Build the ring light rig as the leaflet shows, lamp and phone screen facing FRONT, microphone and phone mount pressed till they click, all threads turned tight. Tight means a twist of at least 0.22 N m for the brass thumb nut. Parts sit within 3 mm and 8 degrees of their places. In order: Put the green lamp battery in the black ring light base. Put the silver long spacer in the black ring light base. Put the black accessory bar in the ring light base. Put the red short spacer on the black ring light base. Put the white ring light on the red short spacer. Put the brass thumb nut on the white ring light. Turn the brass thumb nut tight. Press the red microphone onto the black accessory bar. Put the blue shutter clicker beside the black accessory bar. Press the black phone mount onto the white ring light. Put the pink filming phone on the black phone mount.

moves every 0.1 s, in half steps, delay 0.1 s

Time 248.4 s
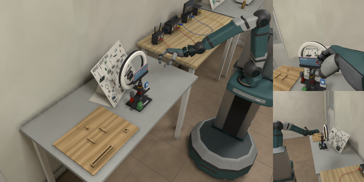C540 R547710564438561451427477564025t515527624i521566625m504567625e676640574

hold
hold
R500500500
hold
hold
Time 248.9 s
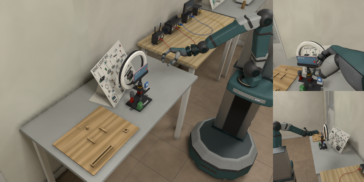C540 R551710566438562452427478565025t515527624i521566625m504567625e680639574

hold
hold
hold
hold
hold
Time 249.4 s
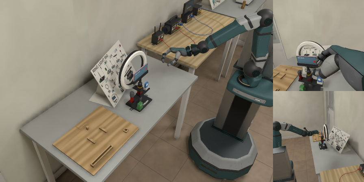C540 R551710566438562452427478565025t515527624i521566625m504567625e680639574

done
